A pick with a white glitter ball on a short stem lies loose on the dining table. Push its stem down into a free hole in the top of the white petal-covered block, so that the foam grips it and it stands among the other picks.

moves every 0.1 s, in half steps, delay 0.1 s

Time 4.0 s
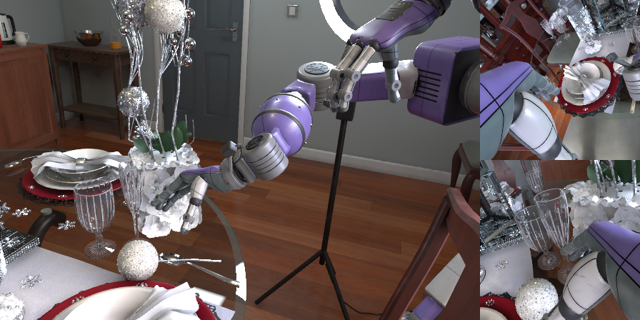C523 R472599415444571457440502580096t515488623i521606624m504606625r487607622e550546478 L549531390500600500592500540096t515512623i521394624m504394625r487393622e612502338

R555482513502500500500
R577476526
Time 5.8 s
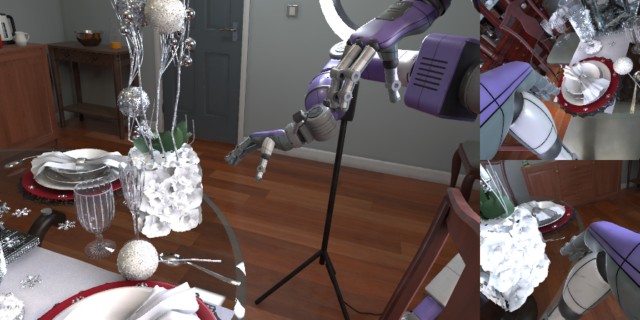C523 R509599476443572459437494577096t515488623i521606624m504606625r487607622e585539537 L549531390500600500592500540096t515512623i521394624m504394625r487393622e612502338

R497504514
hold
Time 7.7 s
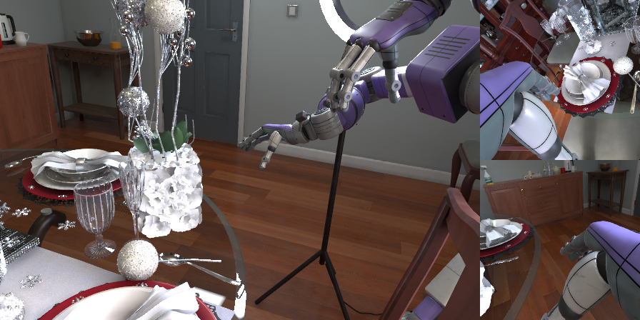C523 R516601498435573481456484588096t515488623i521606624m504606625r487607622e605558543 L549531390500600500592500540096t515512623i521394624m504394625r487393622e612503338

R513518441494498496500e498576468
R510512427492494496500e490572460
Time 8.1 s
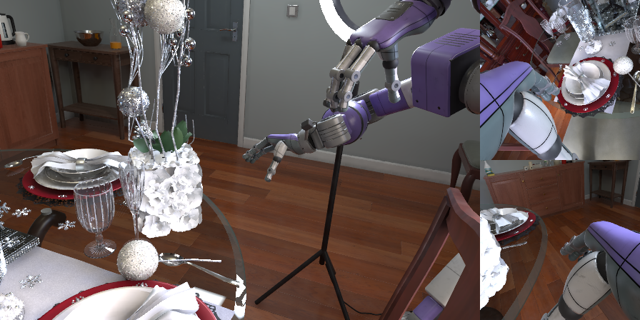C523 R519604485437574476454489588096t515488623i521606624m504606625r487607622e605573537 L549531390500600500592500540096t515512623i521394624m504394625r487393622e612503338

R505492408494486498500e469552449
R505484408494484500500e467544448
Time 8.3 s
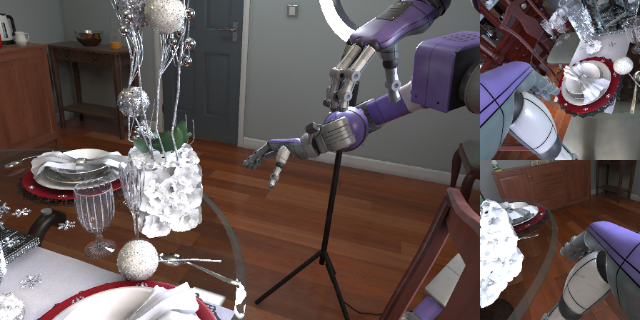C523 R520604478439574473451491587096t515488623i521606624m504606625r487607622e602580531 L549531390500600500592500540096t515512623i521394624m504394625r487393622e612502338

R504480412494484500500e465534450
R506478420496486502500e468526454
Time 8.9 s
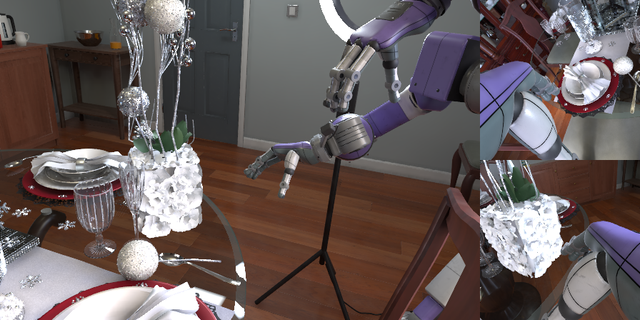C523 R521598453443572462439494579096t515488623i521606624m504606625r487607622e592589517 L549531390500600500592500540096t515512623i521394624m504394625r487393622e612502338

R501494486
R500498496500498500500
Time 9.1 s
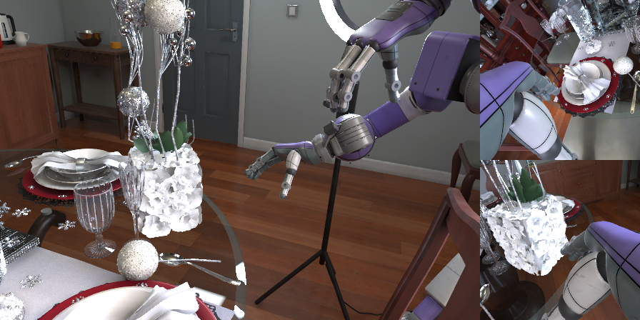C523 R522597449443572460437494578096t515488623i521606624m504606625r487607622e591590515 L549531390500600500592500540096t515512623i521394624m504394625r487393622e612503338

hold
hold
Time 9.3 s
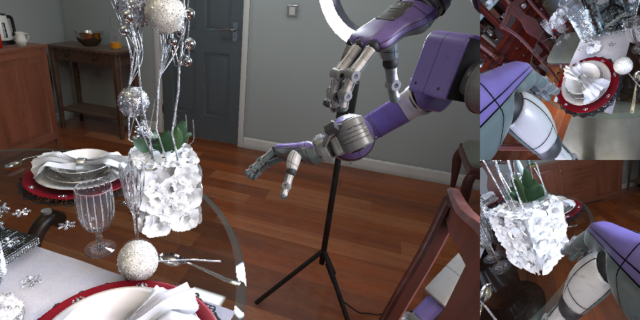C523 R522597449443572460437494577096t515488623i521606624m504606625r487607622e590590515 L549531390500600500592500540096t515512623i521394624m504394625r487393622e612502338

hold
R485494475t500501500i500499500r500497500
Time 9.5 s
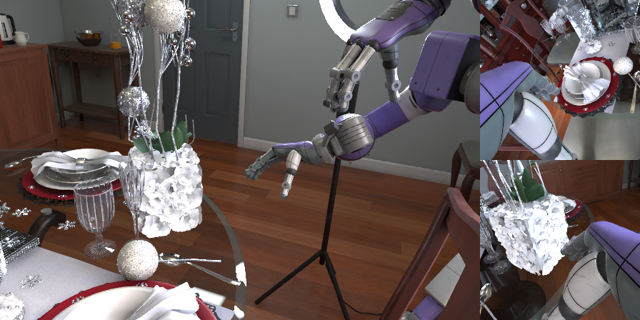C523 R522597449443572459437494577096t515488623i521606624m504606625r487607622e590590515 L549531390500600500592500540096t515512623i521394624m504394625r487393622e612502338

R465486448t500511503i500494502m500497501
R446484429t500502501i500499501m500498500r500498500
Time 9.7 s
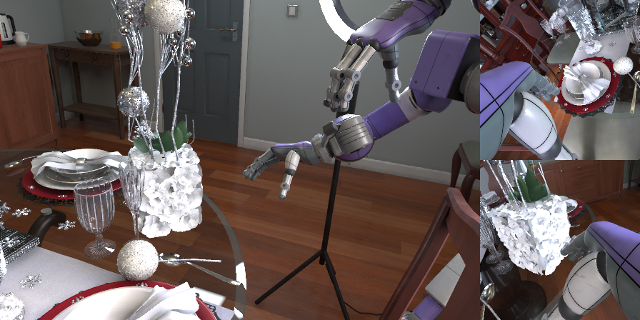C523 R519596446443572459437494577096t515489623i521605625m504606625r488605622e589591513 L549531390500600500592500540096t515512623i521394624m504394625r487393622e612502338

R436486427i500499500m500497500e446506415
R426490428e448496417
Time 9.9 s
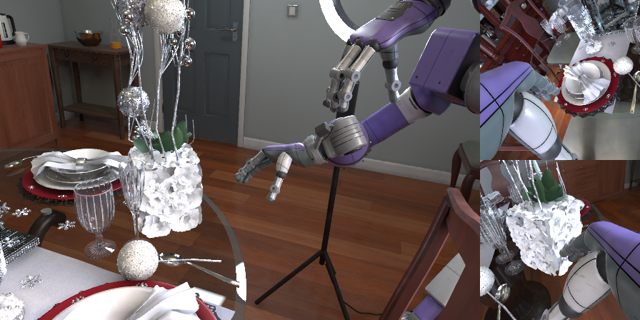C523 R513594438444572460437494577095t515493625i521603625m504604626r488604622e584593504 L549531390500600500592500540096t515512623i521394624m504394625r487393622e612502338

R420496432e454490422
R413502436e458486426
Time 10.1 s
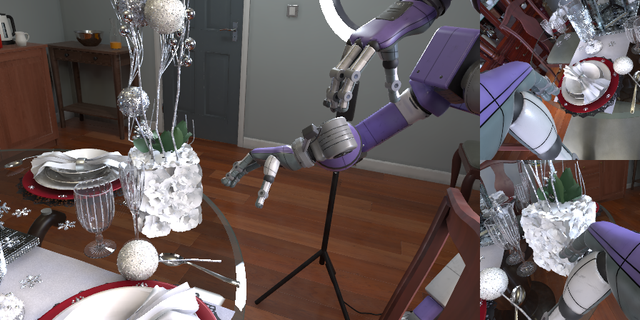C523 R505593431444572460437494577095t515491624i521599626m504603625r488604622e578593495 L549530390500600500592500540096t515512623i521394624m504394625r487393622e612502338

R411510444e462484432
R411516452e469480438
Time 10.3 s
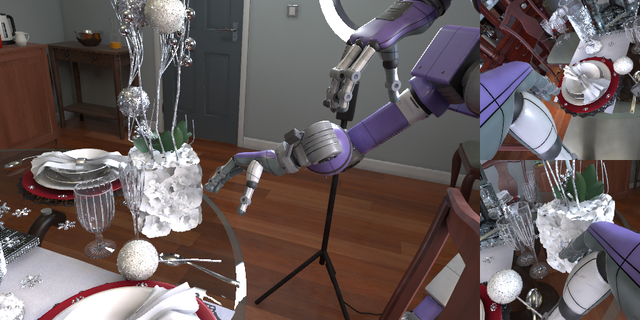C523 R496594424444572460437494577095t515490624i521599626m504603625r488604622e574591487 L549531390500600500592500540096t515512623i521394624m504394625r487393622e612502338

R410520457e471476439
R418522466e475476449
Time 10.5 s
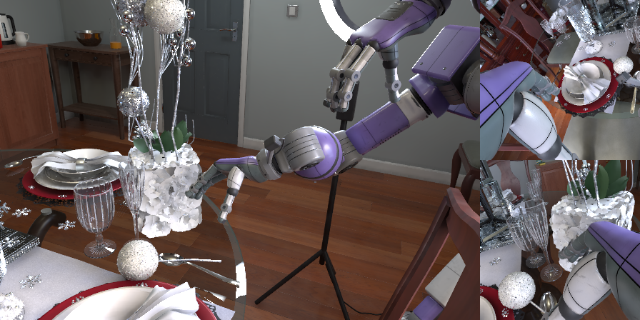C523 R489595420444572460437494577095t515490624i521599626m504603625r488604622e570589480 L549531390500600500592500540096t515512623i521394624m504394625r487393622e612502338

R425524476
R441522485
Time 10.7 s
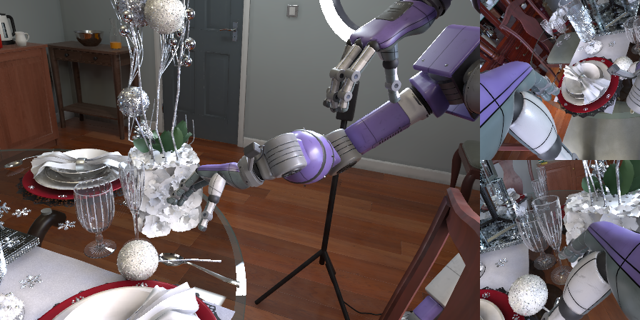C523 R478598416444572460437494577095t515490624i521599626m504603625r488604622e567586474 L549531390500600500592500540096t515512623i521394624m504394625r487393622e612502338

R453520490
R474512495
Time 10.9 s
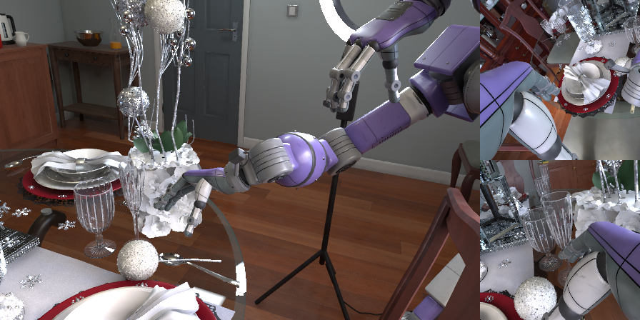C523 R472600414444572459436494577095t515490624i521599626m504603625r488604622e565584470 L549531390500600500592500540096t515512623i521394624m504394625r487393622e612502338

hold
hold
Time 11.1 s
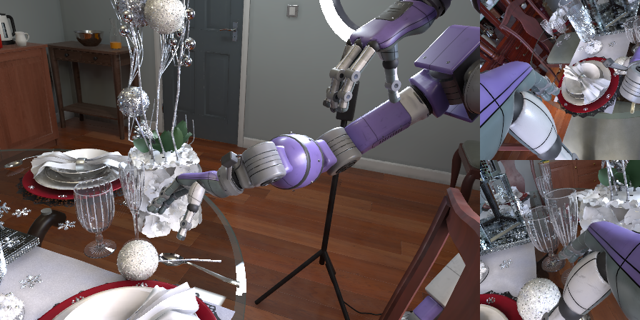C523 R470601414444572459436494577095t515490624i521599626m504603625r488604622e565583468 L549531390500600500592500540096t515512623i521394624m504394625r487393622e612502338

R500502502
R498506500
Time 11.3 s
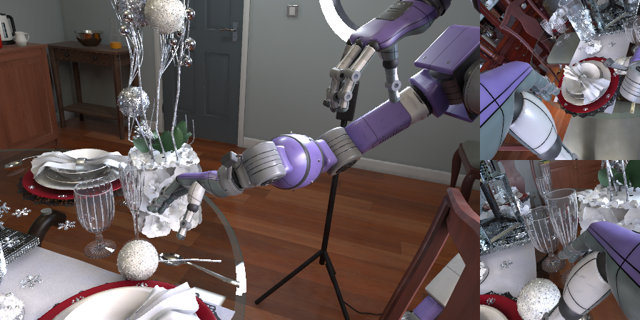C523 R470601414443572459437494577095t515490624i521599626m504603625r488604622e565583468 L549531390500600500592500540096t515512623i521394624m504394625r487393622e612502338

R486520495
R473536487
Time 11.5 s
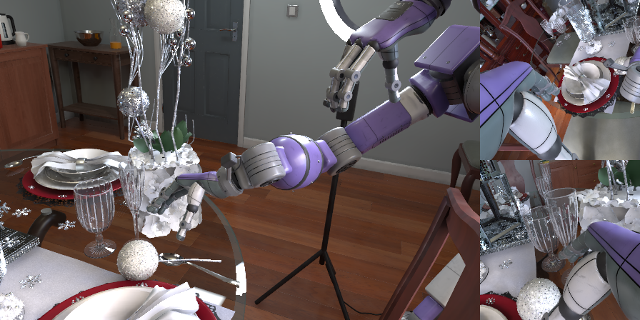C523 R470602414443572459437494577095t515490624i521599626m504603625r488604622e565583468 L549531390500600500592500540096t515512623i521394624m504394625r487393622e612502338

R465550482
R461556478
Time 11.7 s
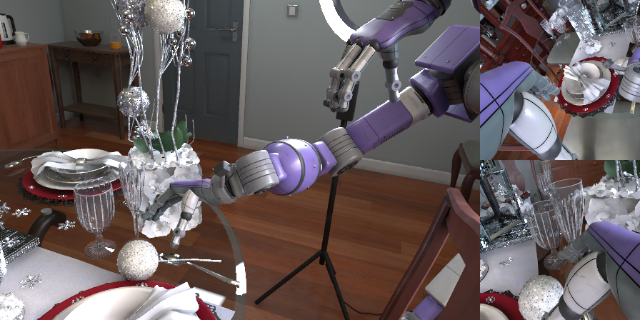C523 R466606412444572459436494577095t515490624i521599626m504603625r488604622e564583465 L549531390500600500592500540096t515512623i521394624m504394625r487393622e612502338

R461552482
R465546486
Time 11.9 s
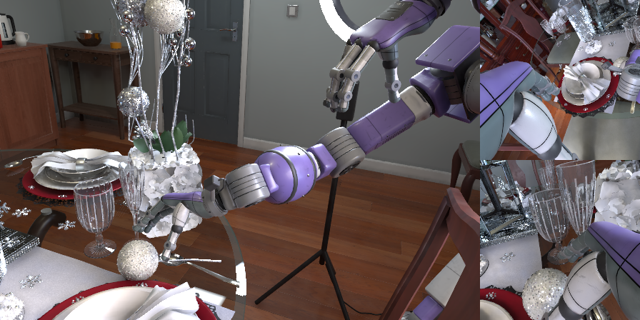C523 R463611410444572459436494577095t515490624i521598626m504603625r488604622e564581459 L549531390500600500592500540096t515512623i521394624m504394625r487393622e612502338

R473538489
R480530493
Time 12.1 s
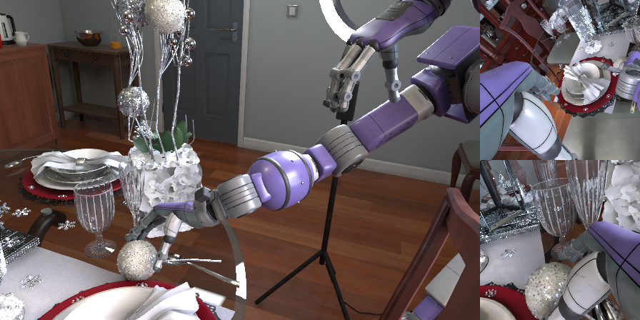C523 R459616409444572459436494577095t515490624i521598626m504603625r488604622e563577453 L549531390500600500592500540096t515512623i521394624m504394625r487393622e612502338

R490516497
hold
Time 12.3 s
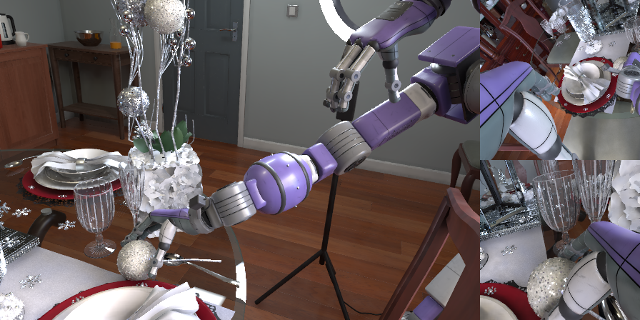C523 R457620408444572459436494577095t515490624i521598626m504603625r488604622e562573448 L549531390500600500592500540096t515512623i521394624m504394625r487393622e612502338

hold
Rt500505501i500503499m500498500r500497500
Rt500507501i500501499m500495500r500495500
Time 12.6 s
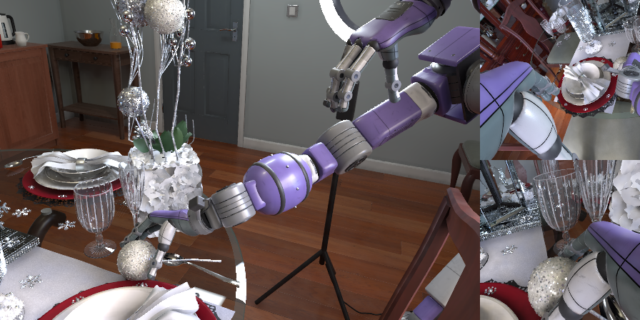C523 R457620408443572459436494577095t515490624i521598626m504603625r488604622e562572447 L549531390500600500592500540096t515512623i521394624m504394625r487393622e612502338

Ri500501499r500495500
Rt500504500m500495500r500495500
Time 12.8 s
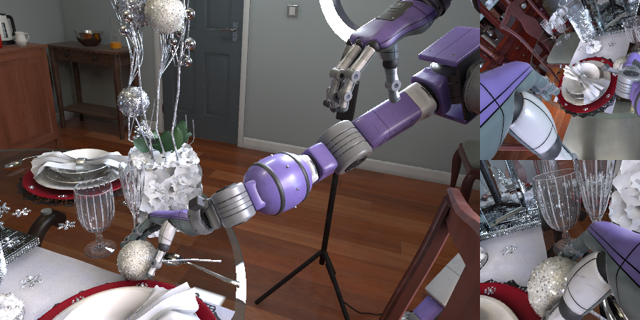C523 R457620408443572459436494577087t515496625i521597627m504600625r488600622e562573447 L549531390500600500592500540096t515512623i521394624m504394625r487393622e612502338

Rt500503500m500495500r500495500
Rt500503500i500504498m500495500r500495500
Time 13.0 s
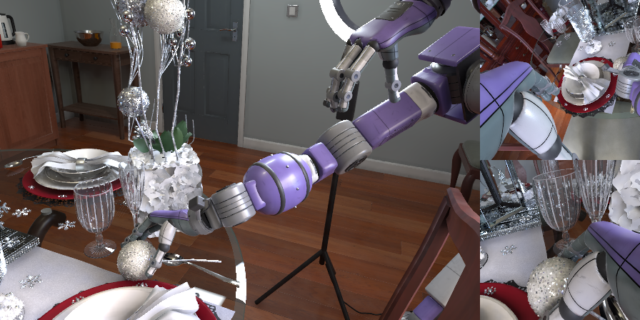C523 R457620408443572459437494577084t515498625i521596627m504598625r488598622e562573447 L549531390500600500592500540096t515512623i521394624m504394625r487393622e612502338

Rt500503500i500508498m500495500r500495500
Rt500498500m500495500r500495500
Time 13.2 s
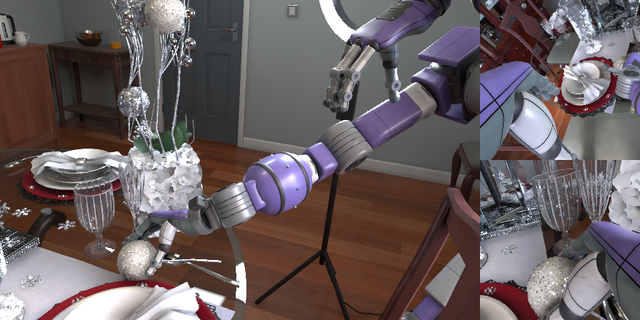C523 R457620408443572459437494577081t515499625i521596627m504594625r488594622e562573447 L549531390500600500592500540096t515512623i521394624m504394625r487393622e612502338

Rt500499500m500500499r499500500
Rt500504501i500501500m500499500r500502500
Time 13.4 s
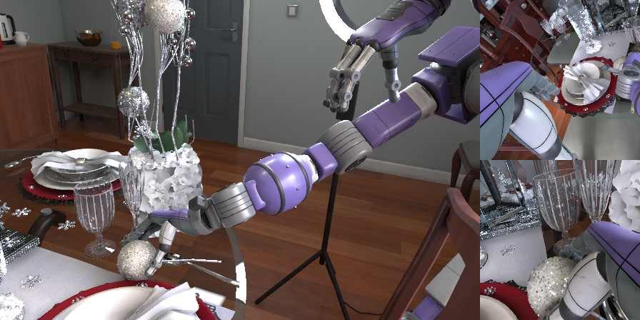C523 R457620408443572459437494577084t515498625i521602625m504592625r488591622e562573447 L549531390500600500592500540096t515512623i521394624m504394625r487393622e612502338

Rt500510501i500496501m500499500
Rt500511500i500495501
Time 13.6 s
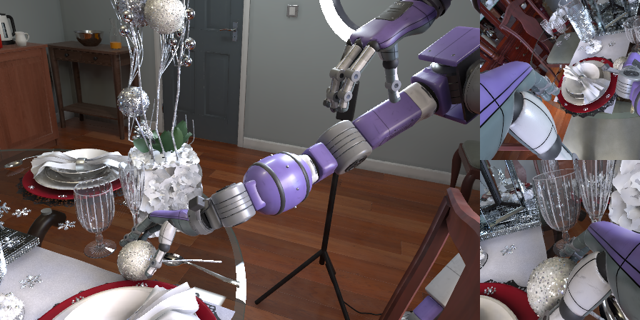C523 R457620408443572459437494577083t515500625i521602625m504593625r487593622e562573447 L549531390500600500592500540096t515512623i521394624m504394625r487393622e612502338

Rt500508500m500496500
Ri500498501m500494500r500499500
